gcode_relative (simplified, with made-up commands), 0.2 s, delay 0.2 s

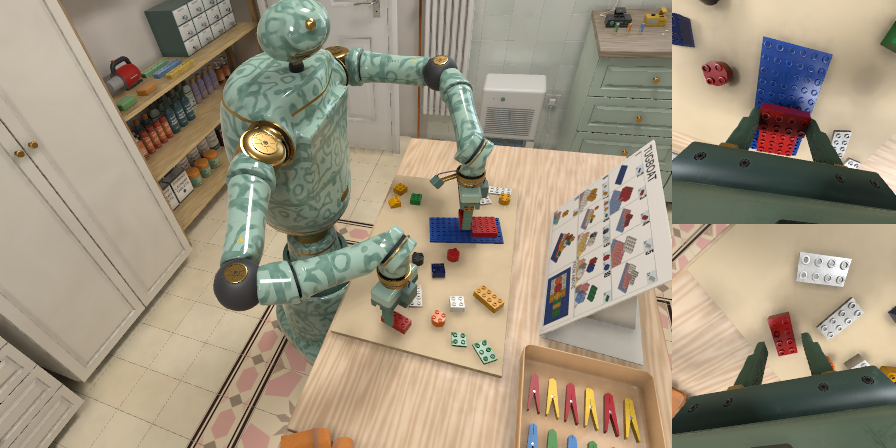R 406 -357 60, 1 0 -100, 30 95 0, 48. L 508 -16 68, 0 0 -100, -21 98 0, 62. Base. Camera 559 -859 834, -34 65 -68, 93 36 -13

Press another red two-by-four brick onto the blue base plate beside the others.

T2 G91 G1 X0.5 Y-0.3 Z-10.4 A0.0 B0.3 C0.3 S52.3
